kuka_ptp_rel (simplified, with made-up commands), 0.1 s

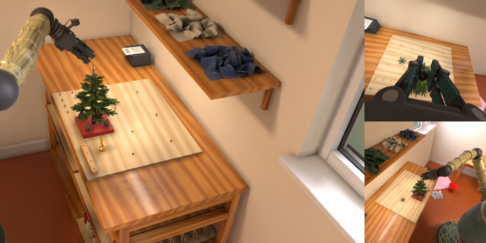R joints 129 23 82 110 -98 -75 -100, 705 106 1196, 69 12 -71, 17 -99 0, 21. Torso joints 515. Camera 699 -1456 2084, 21 77 -61, 98 -18 12

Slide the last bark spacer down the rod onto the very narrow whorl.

PTP_REL {A1 -0.13, A2 0.01, A3 -0.23, A4 -0.44, A5 -0.10, A6 0.27, A7 -0.42}
GRIP(0.1)
